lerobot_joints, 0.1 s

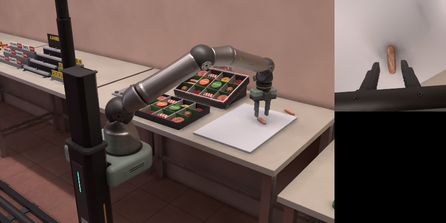R joints 45 54 35 65 -29 70 -71, 622 -300 57, -1 0 -100, 86 -50 -1, 40. Torso joints 487. Base. Camera -831 -1109 762, 66 64 -39, 69 -72 -3
{"j1.pos": 44.9, "j2.pos": 53.6, "j3.pos": 34.7, "j4.pos": 65.4, "j5.pos": -29.3, "j6.pos": 69.6, "j7.pos": -71.1, "grip.pos": 36, "t1.pos": 486.7, "forward.pos": 0.0, "left.pos": 0.0, "turn_left.pos": 0.0}

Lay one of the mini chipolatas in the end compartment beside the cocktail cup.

{"j1.pos": 44.8, "j2.pos": 54.5, "j3.pos": 34.3, "j4.pos": 65.5, "j5.pos": -29.7, "j6.pos": 68.2, "j7.pos": -71.2, "grip.pos": 36, "t1.pos": 486.8, "forward.pos": 0.1, "left.pos": 0.0, "turn_left.pos": 0.0}
